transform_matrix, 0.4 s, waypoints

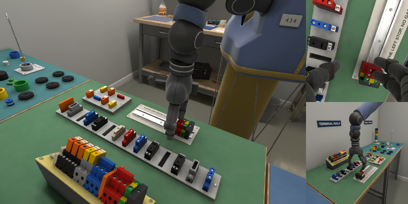R 571 -433 66, -3 2 -100, -99 10 3, 68, tips 0 -46 177, 15 45 178, -15 45 175. Camera 983 -429 418, -81 -15 -56, -21 98 5
matrix: -0.097 -0.995 -0.030 0.571 -0.995 0.097 0.017 -0.433 -0.014 0.032 -0.999 0.066; gripper: 0.068; thumb: 0.000 -0.046 0.177; index: 0.015 0.045 0.178; middle: -0.015 0.045 0.175

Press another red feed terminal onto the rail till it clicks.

matrix: -0.102 -0.995 0.008 0.573 -0.995 0.102 0.004 -0.437 -0.004 -0.007 -1.000 0.073; gripper: 0.072; thumb: 0.000 -0.048 0.177; index: 0.015 0.046 0.178; middle: -0.015 0.048 0.181
